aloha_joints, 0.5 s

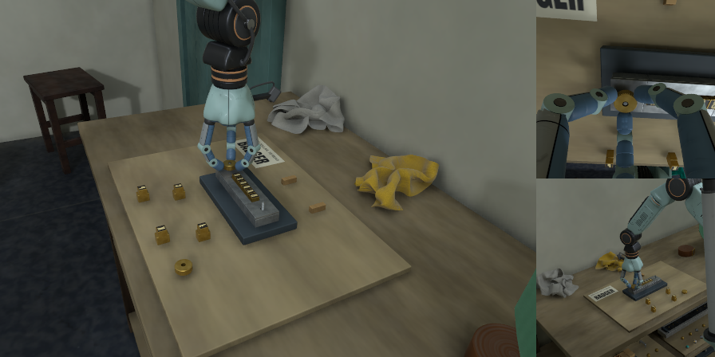R joints -25 36 98 -6 38 136, 454 226 67, 1 0 -100, -28 -96 -1, 23, tips 0 -19 146, 17 9 146, -19 10 146. Torso joints 260. Base. Camera 298 -417 449, 29 79 -53, 95 -31 5
[-0.441, 0.630, 1.708, -0.107, 0.657, 2.375, 0.16, 0.000, -0.019, 0.146, 0.017, 0.009, 0.146, -0.019, 0.010, 0.146, 0.260, 0.000, 0.000, 0.000]

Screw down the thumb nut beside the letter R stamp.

[-0.446, 0.624, 1.708, -0.116, 0.663, 1.550, 0.23, 0.000, -0.024, 0.146, 0.021, 0.012, 0.146, -0.021, 0.012, 0.146, 0.260, 0.000, 0.000, 0.000]
